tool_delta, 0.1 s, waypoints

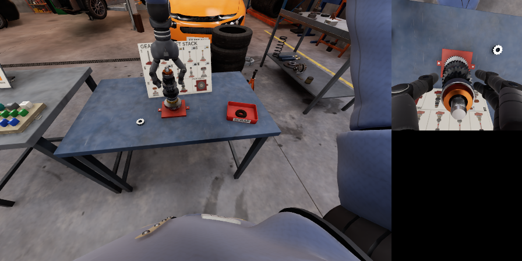R -128 339 585, -2 100 0, -99 -2 -17, 80, tips 0 -52 177, 15 50 178, -15 50 178. Base. Camera 525, 0 77 63, 100 0 0

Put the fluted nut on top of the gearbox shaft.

R537503459500500500502t500499500i500501500m500501500 B500500500
